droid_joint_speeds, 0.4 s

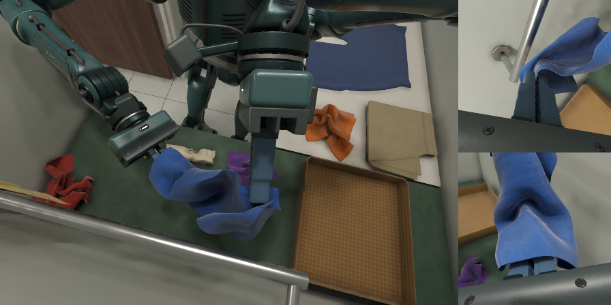R joints 96 23 -92 97 71 -20 6, 525 129 1147, 39 86 -32, 90 -30 31, 2. L joints 147 44 -116 108 78 -84 -10, 518 257 1295, 75 32 -59, -54 -23 -81, 2. Torso joints 413. Base. Camera 577 235 1530, -34 -11 -93, -41 91 5

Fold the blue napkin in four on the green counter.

[0.25, -0.06, -0.07, 0.02, -0.07, -0.37, -0.05, 1.00, -0.05, 0.34, -0.05, 0.23, -0.16, 0.19, -0.17, 1.00, 0.000, 0.000, 0.000, 0.000]
